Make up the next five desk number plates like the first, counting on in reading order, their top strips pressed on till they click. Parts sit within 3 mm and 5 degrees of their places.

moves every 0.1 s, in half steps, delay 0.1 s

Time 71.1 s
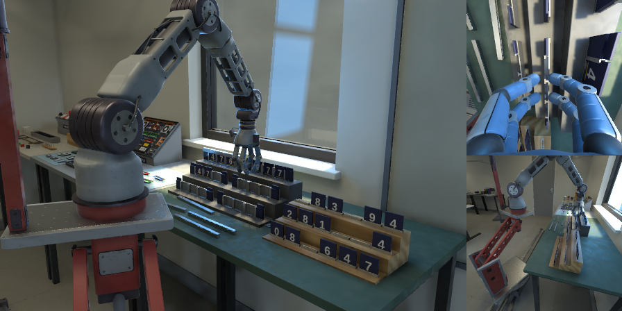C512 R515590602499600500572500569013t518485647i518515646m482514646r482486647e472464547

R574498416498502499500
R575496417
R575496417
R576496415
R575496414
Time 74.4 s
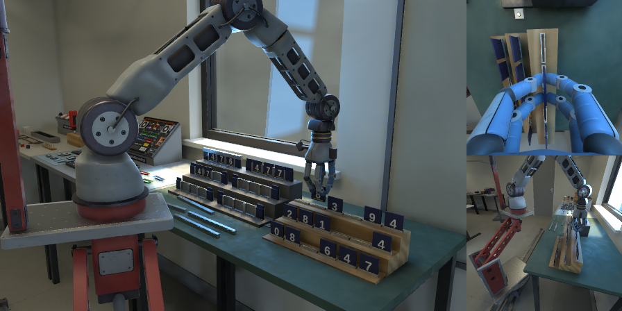C512 R565589543501600500574499568000t518493646i518508646m482509646r482494646e501465514

R451450555502500504500
R434482575502500504500
R424502585502498504500
R423504587505500503500
R424504585505500503500
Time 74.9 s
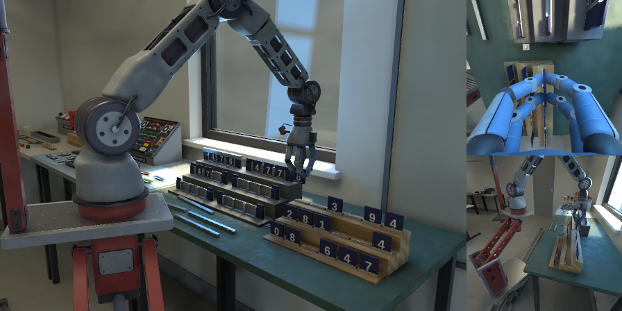C512 R549581562498600502573500568000t518493646i518508646m482509646r482494646e489457522

R425502586504500505500
R425502586504500505500
R424504585504500505500
R423504587
R423504587504500505500
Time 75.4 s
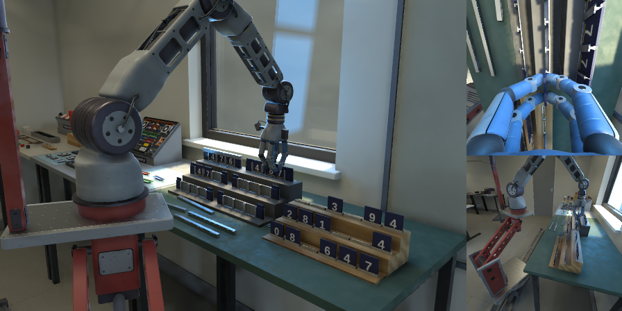C512 R531582582495600505574500568000t518493646i518508646m482509646r482494646e482457530

R424502585
R426502584505500503500
R424504588505500503500
R425504586504500505500
R424504585504500505500
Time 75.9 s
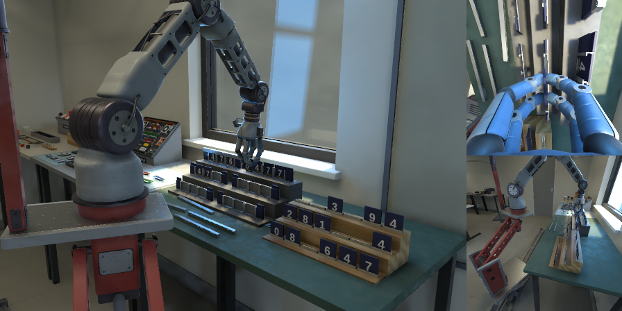C512 R512583605493599508574500568000t518493646i518508646m482509646r482494646e473459541

R425502586505500503500
R424504585505500503500
R425504586504500505500
R428510581
R436520571503500502500
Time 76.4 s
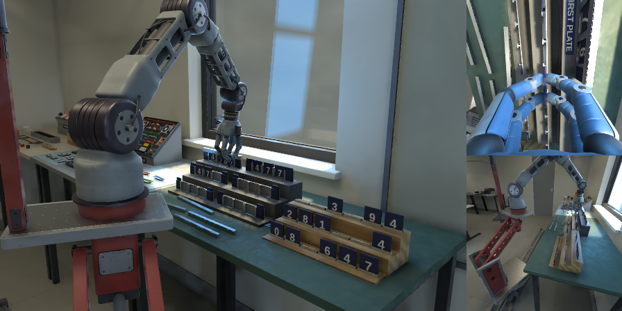C512 R493584627489599511574500568000t518493646i518508646m482509646r482494646e465464552

R458530547503500502500
R482534522
R497526505
hold
hold
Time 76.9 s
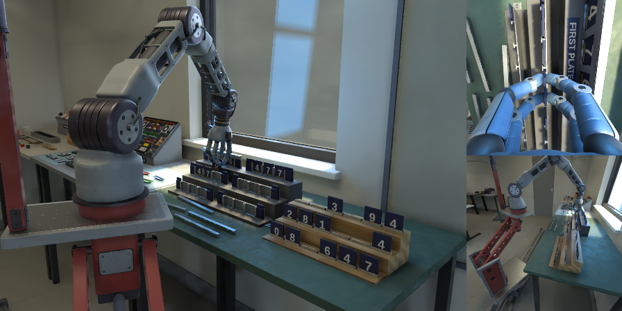C512 R485590635489599513573500568000t518493646i518508646m482509646r482494646e461471559

hold
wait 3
R498506499502502501500
R497512498501502503500
R498514499
R499512502
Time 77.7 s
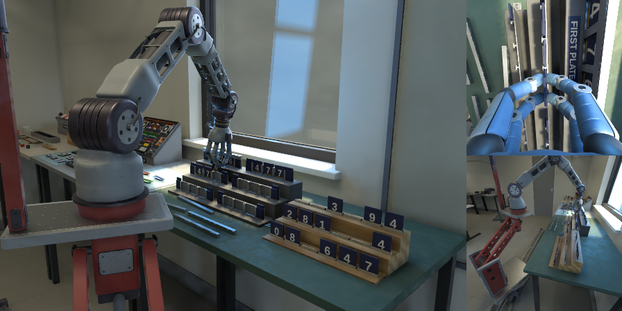C512 R485592635487598513574500567000t518493646i518508646m482509646r482494646e462471559

R503508502
R505504503
R507502500499500497500
R507502497494500494500
R501504498488500488500
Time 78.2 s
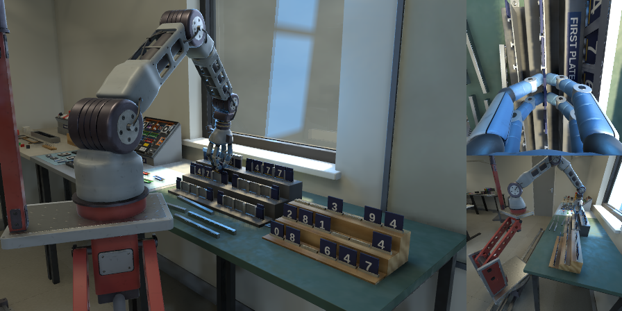C512 R486593635488599513574500567000t518493646i518508646m482509646r482494646e462472560

R495506504485500486500
R492514505485500486500m500484492
R494520506488502488500
R495524504492500493500
R497522501
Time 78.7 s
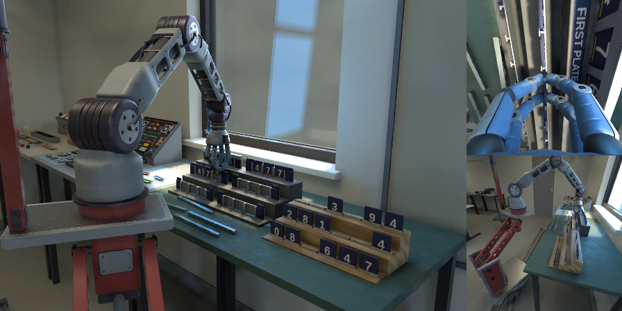C512 R485596636499600502575500567000t518493646i518508646m482509646r482494646e459476564

R497516501
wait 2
R500500500
Rt500507497i500488495m500488495r500511495
Rt500503499i500496498m500496498r500504498
R500498500t500499500i500501500m500501500r500499500
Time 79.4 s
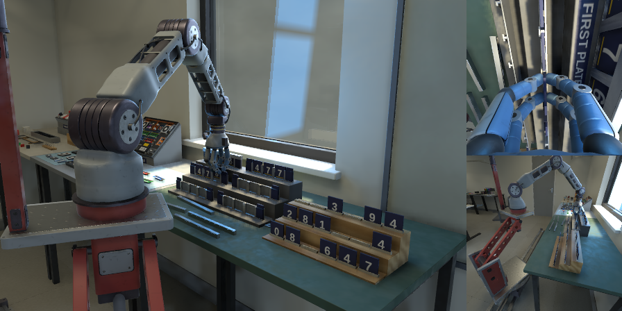C512 R485599636499600501574500567000t518493646i518508646m482509646r482494646e458478566

hold
hold
R500496500t500499500i500501500m500501500r500499500
R501490498t500497500i500503500m500503500r500497500
R503476495t500494500i500505500m500506500r500493500
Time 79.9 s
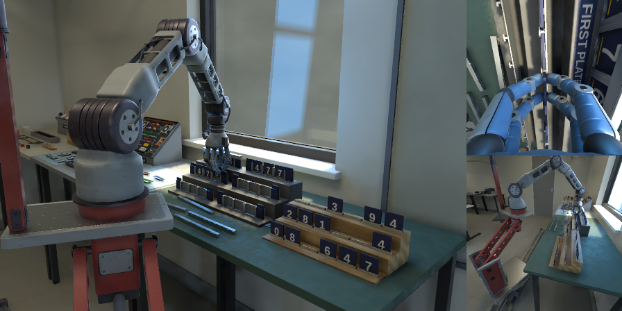C512 R485598636499600501574500567004t518491647i518511647m482511646r482491647e458478566

R509464485i500504500m500505500r500494500
R527468455i500502500m500502500r500496500
R546480427m500499500
R557492408
R559496405
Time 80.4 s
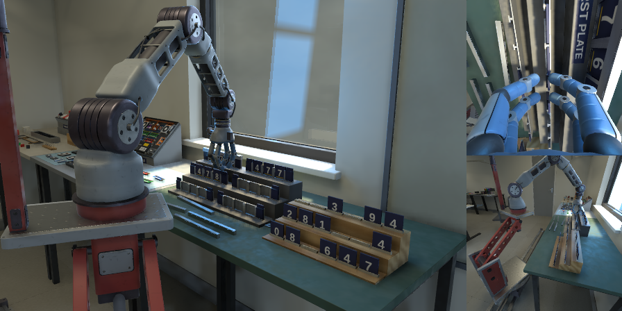C512 R493592623499600501574500567013t518486647i518515647m482515646r482485647e462468557

R560502403
R561504401
R561506401498500499500
R560504403
R560506403
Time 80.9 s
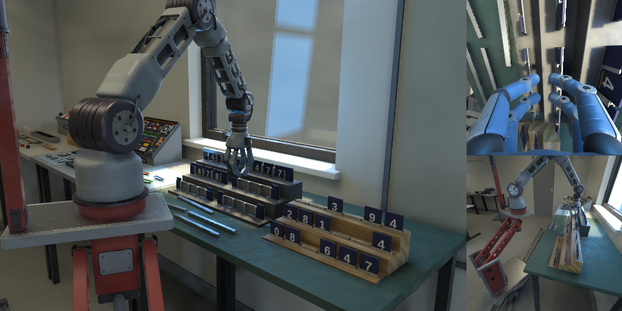C512 R508593598499600501574500567013t518485647i518515647m482514646r482485647e471461545

R559506402
R560508403
R560506403
R560506403
R560506403
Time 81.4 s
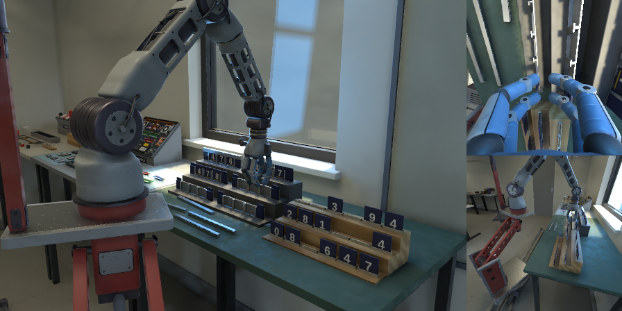C512 R522594575499600501574500567013t518485647i518515647m482514646r482485647e479458535

R560508403
R559508402
R560506403499498497500
R560506403
R560506403
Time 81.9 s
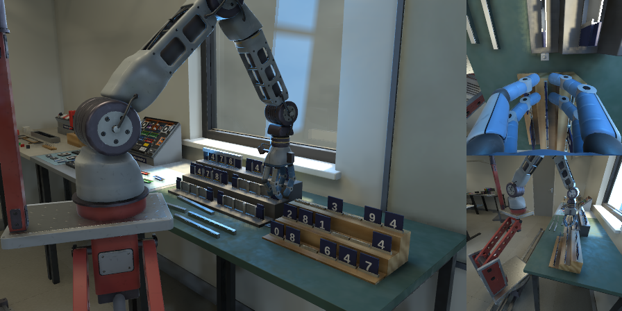C512 R537596550500600501574500568013t518485647i518515647m482514646r482485647e489457521

R560508403
R560508403
R560512403
R560516403
R559522405
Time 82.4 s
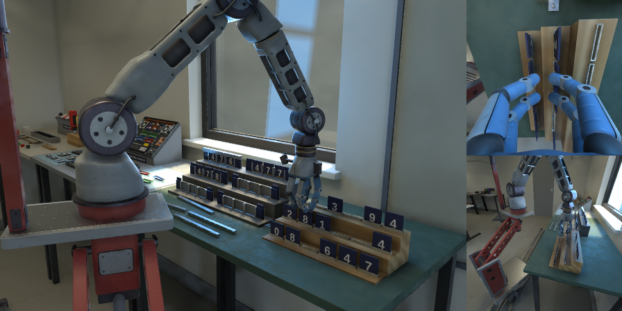C512 R552598525500600501573500568013t518485647i518515647m482514646r482485647e498459507

R559524405
R558526407
R559526405
R557530408
R550542420
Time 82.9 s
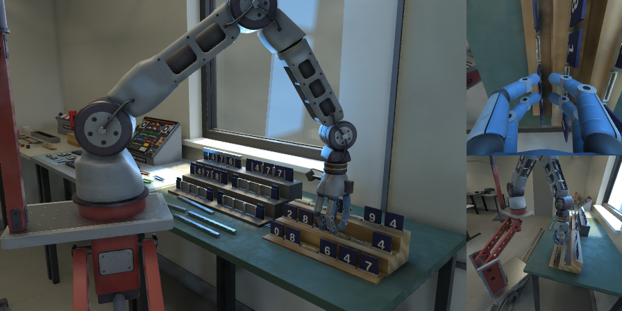C512 R567605500500600501573500568013t518485647i518515647m482514646r482485647e508466494

R539554439
R522556464
R508548486
R500528500
hold
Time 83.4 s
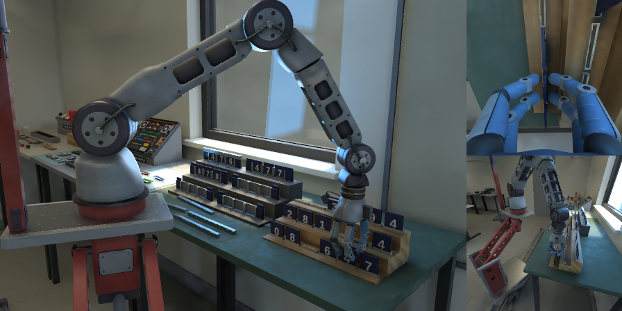C512 R574616489500600501573500568011t518485647i518512646m482512645r482485647e517478486

R499506502i500503501m500503502
Rm500504502
Ri500504502
Rm500504502
Ri500505502m500505502
hold
Ri500505501
Rm500505501
Rt500502500i500501501m500501501r500502500
Rt500505500i500497500m500496500r500505500
Ri500496500r500505500
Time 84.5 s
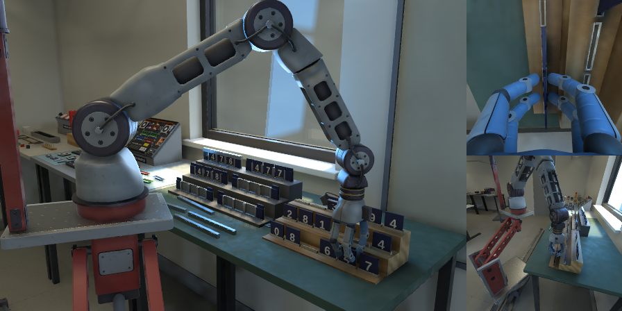C512 R574616489501600501573499568010t518487647i518513646m482513646r482486647e517478486

Rt500505500i500496500m500495500r500506500
R497508501498500503500t500505500i500496500m500495500r500506500
Rt500503500i500496500m500495500r500506500
Rt500503498i500496498m500495498r500506497
R498502503t500508496i500490495m500489494r500512493
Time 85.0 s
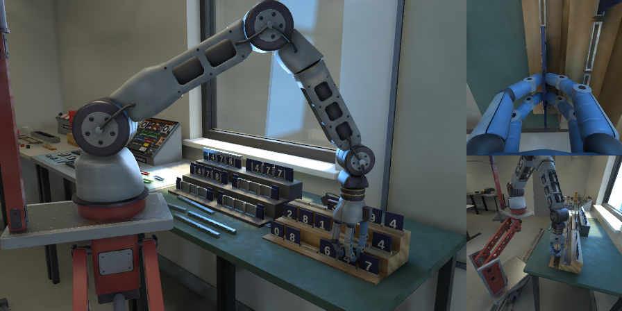C512 R574617489500600500573500568001t518492647i518508647m482508647r482491648e517478486

R498496503t500511494i500485492m500484491r500517490
R499472502i500486493m500485492
R498442503r500516492
R492418516498500499500
R481414535
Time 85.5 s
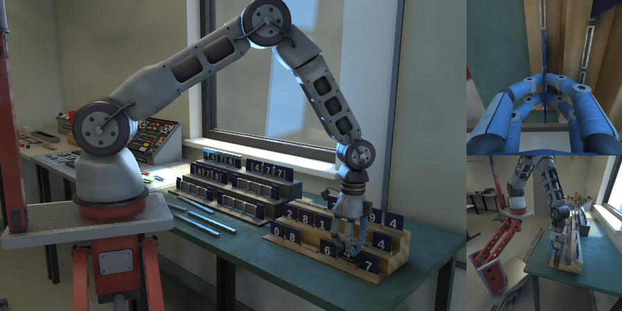C512 R573611490500600500573500568000t518493646i518507646m482507646r482492646e515474486

R466432564498500499500
R451456585497500498500
R445474600
R444476602498500496500
R444476602
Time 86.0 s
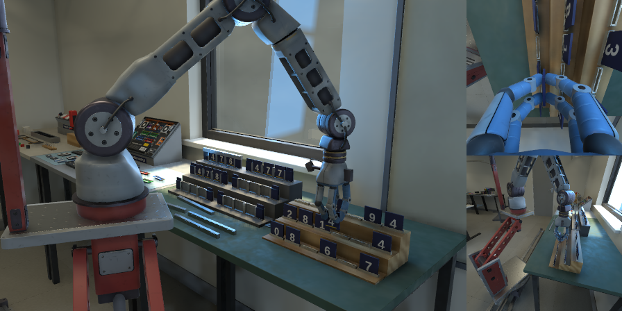C512 R564596506502600498573500568000t518493646i518507646m482507646r482492646e504461496

R444476602497500498500
R444478602497500498500
R444480602
R444482602499500497500
R444488602498500496500
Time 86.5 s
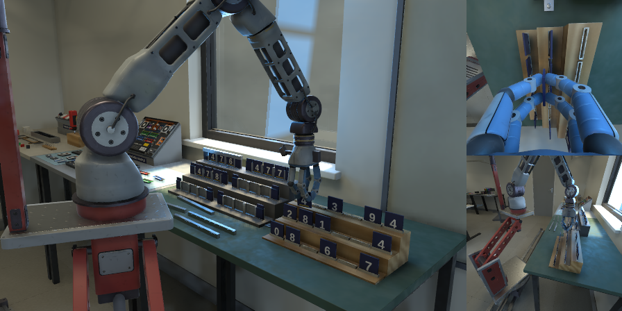C512 R550590533504600495573500568000t518493646i518507646m482507646r482492646e492455511

R443490603
R445492604497500498500
R443492603
R443492603497500498500
R444492602498500496500
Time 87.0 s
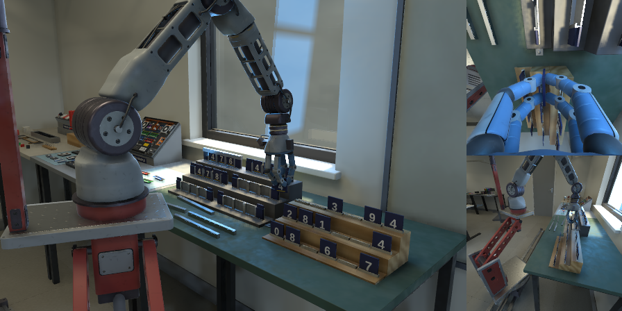C512 R536588559507599492573500568000t518493646i518507646m482507646r482492646e483455525

R443494603
R444492602499500497500
R446492603497500498500
R443492603497500498500
R443494603497500498500
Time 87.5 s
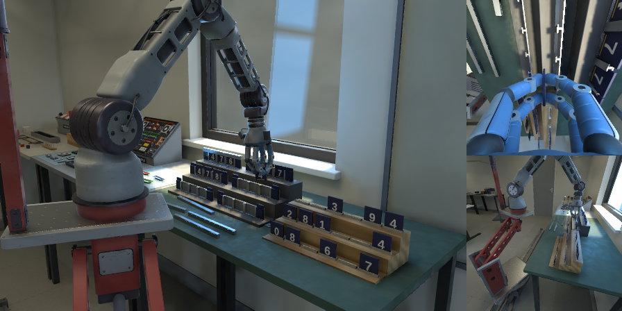C512 R521585588510599489574500568000t518493646i518507646m482507646r482492646e471459542

R446500598499500497500
R452512588499500497500
R468526558
R486536527
R498526503500500500500
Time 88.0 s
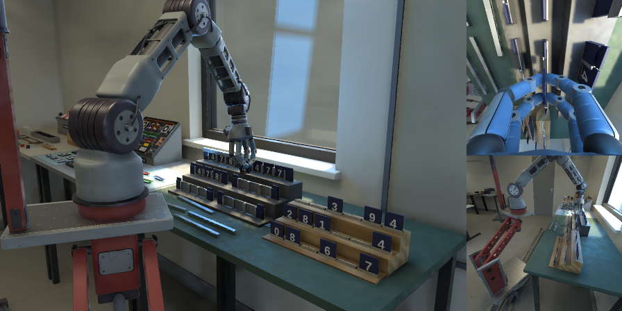C512 R510588609512598487574500568000t518493646i518507646m482507646r482492646e466467553

R500510500
R500500500
hold
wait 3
R500504500502502501500
R501508498
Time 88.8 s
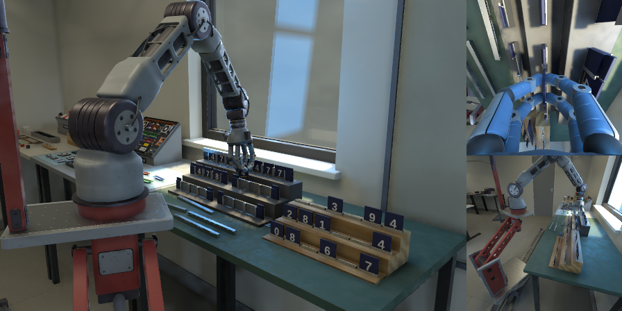C512 R510591609512598487574500568000t518493646i518507646m482507646r482492646e467468554

R501510498501502503500
R500510500
R501508503
R501504505
R500502507503500502500
